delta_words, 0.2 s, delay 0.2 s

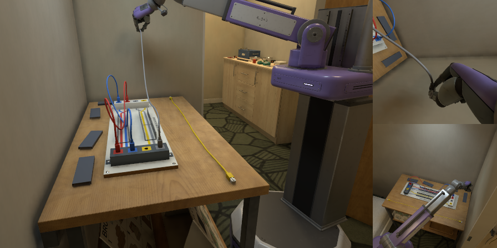R -228 -14 1341, -15 76 64, -97 0 -24, 0, tips 16 42 121, 15 64 122, 7 33 71, -8 29 64, -17 31 56. Base. Camera 349, 0 35 94, 100 0 0

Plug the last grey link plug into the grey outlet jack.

R left 48 down 47 near 32 tipnear 8 tipright 2 open 1t502518492i503482495m500500499r500500499l500500501 B500500500
